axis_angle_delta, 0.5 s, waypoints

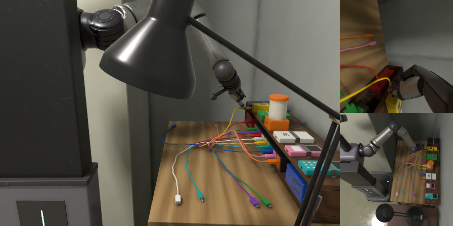R 250 -627 114, -3 -59 -81, 100 -4 0, 0, tips 13 32 105, 13 49 105, 6 38 53, -9 36 47. Base. Camera -808 -349 392, 96 1 -28, 0 -100 -1

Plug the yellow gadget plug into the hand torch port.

position: -0.1 -0.8 0.0; rotation: 0.00 0.02 -1.00 0.6; thumb: 0.2 0.9 -0.3; index: 0.1 -0.8 -0.3; middle: 0.0 0.0 0.0; ring: 0.0 -0.1 0.0
base: 0.0 0.0 0.0
